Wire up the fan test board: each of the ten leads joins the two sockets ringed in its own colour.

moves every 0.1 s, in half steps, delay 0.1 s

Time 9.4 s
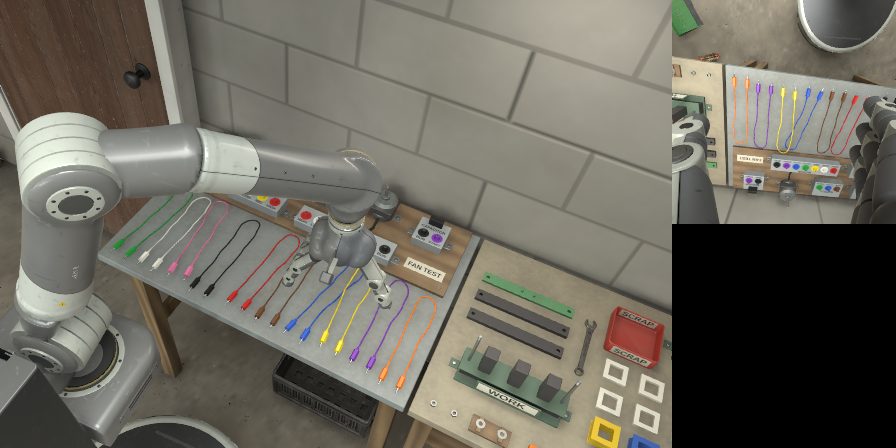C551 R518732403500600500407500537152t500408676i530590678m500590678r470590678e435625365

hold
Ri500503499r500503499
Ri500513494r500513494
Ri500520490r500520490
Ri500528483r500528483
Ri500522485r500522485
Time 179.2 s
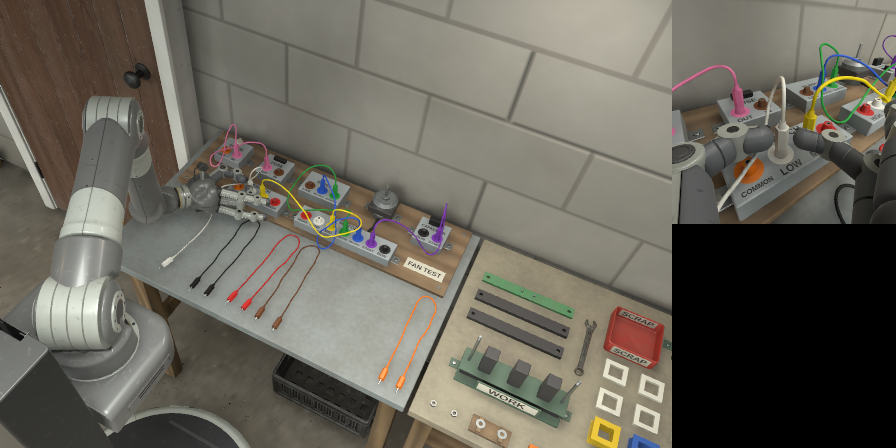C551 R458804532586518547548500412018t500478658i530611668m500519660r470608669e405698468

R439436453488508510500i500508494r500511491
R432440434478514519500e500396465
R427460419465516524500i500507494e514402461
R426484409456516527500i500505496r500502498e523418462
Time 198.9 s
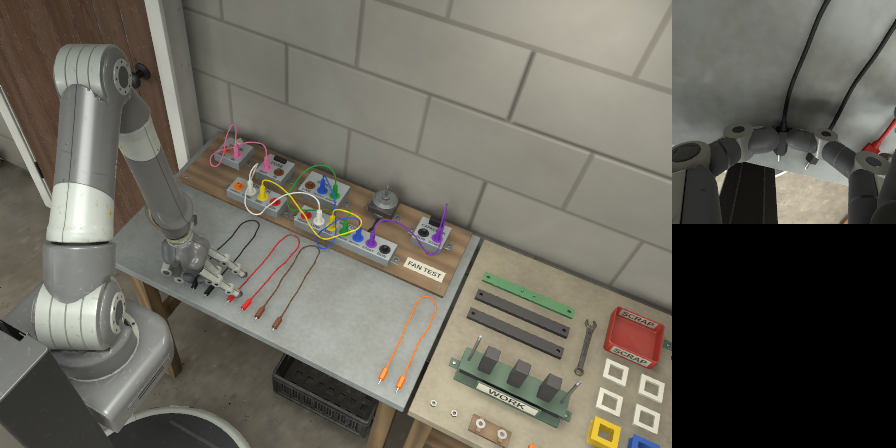C551 R432823461510599499599489489006t500483657i530613666m500512660r470614666e411657449

R500486500t500506497i500495503m500491495r500501499
R500482500t500507497i500495503m500490495r500502499
R500480500i500495503m500489494r500502498
R503462503t500508496i500495503m500488493r500502499
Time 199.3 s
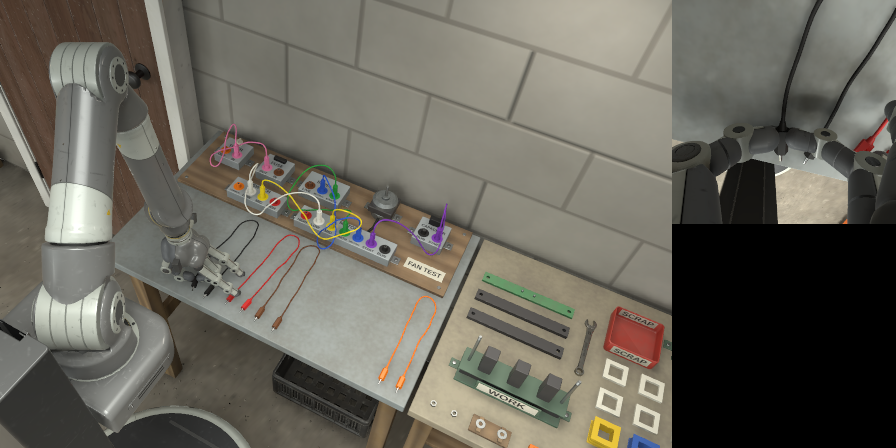C551 R432821461510599499599489489005t500483657i530607670m500512660r470610669e410655448

R504440505i500495503m500487493r500499500
R507412509t500508496i500495503m500486492r500495503
R511390511500502500500i500495502r500494504
R516380518501504502500t500509495i500496502r500492505
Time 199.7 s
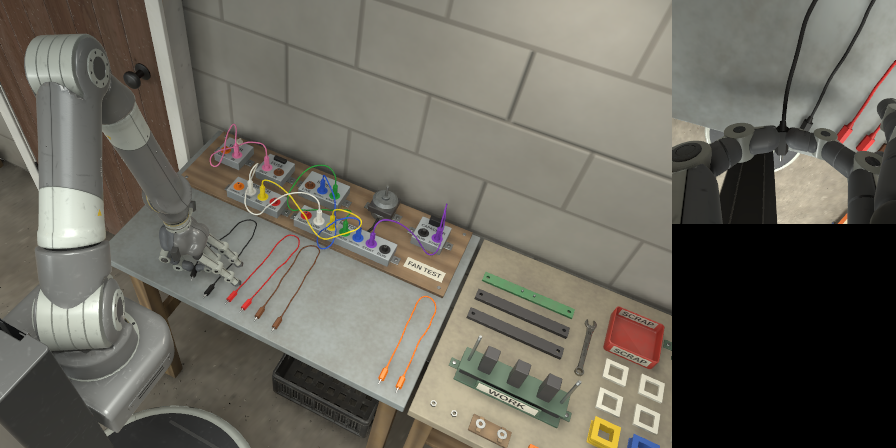C551 R433808462510599499599490489005t500484658i530601674m500512660r470610669e405645438

R519378522502504501500i500496502
R522376525502504499500
R523378529500506500500
R526380532500506500500i500499500r500498501
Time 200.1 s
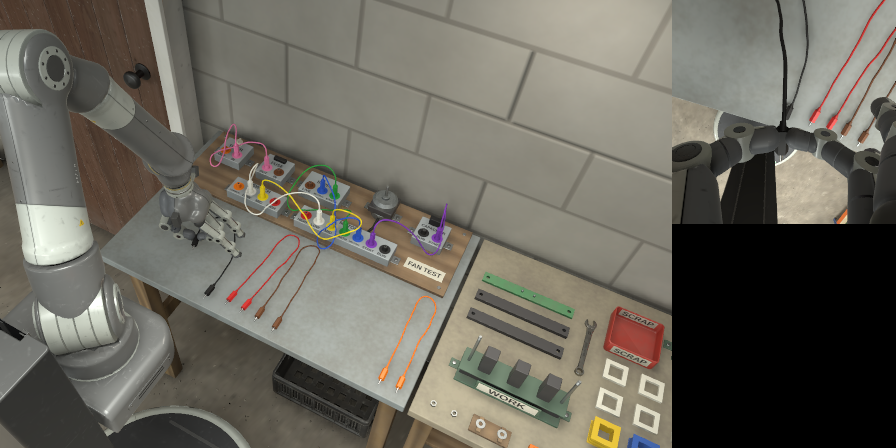C551 R437781467509600501599491486005t500484658i530596676m500512660r470602673e402631417

R530380533502506499500
R531380535502508499500
R531380537502508499500
R531380537502506499500r500498501
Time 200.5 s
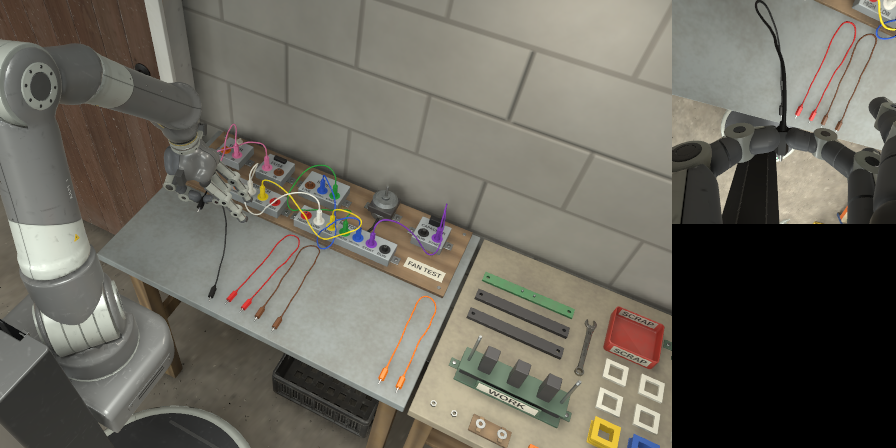C551 R442754473509600503598492481005t500484658i530595676m500512660r470601674e406624400

R531380537502506501500
R531380535502508501500
R528380534502508499500
R525380530504508499500
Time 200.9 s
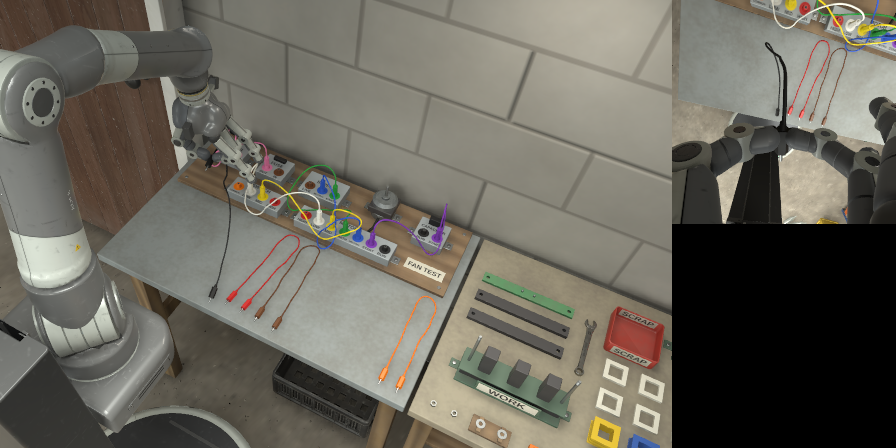C551 R449728481508600505597493475005t500484658i530595676m500512660r470599675e410622392

R527376528504508501500
R525376524502508501500
R522376521502508501500
R517374516504508501500
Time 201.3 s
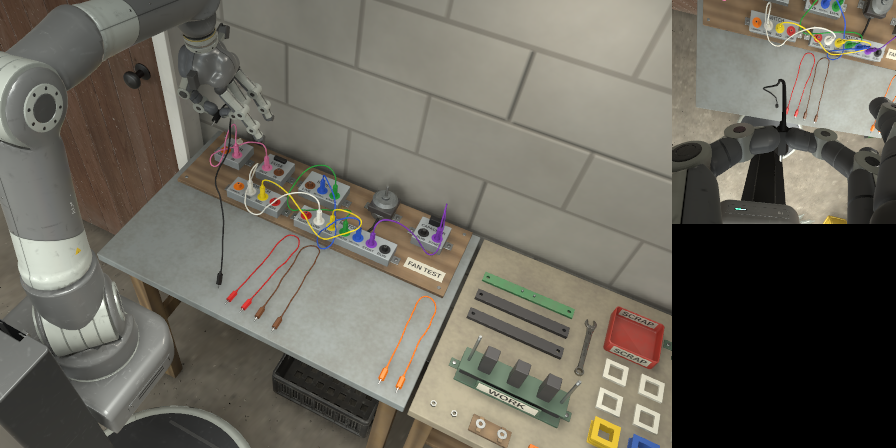C551 R455701486508599507595494469005t500484658i530595676m500512660r470599675e411622391

R518376505504506501500
R532396481502506499500
R548422457502508499500
R564460438502506501500
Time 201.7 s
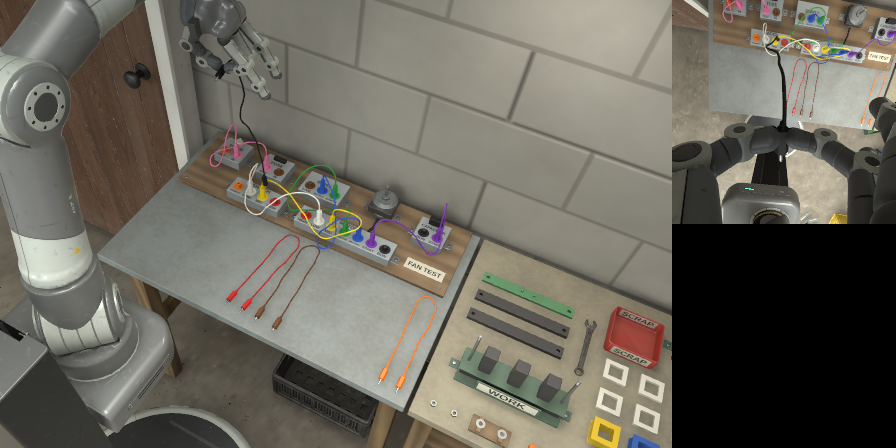C551 R459675486508599510593496464005t500484658i530595676m500512660r470599675e412622391

R573496426502506501500
R573524426502506501500
R571534428502506501500
R573540426502506499500
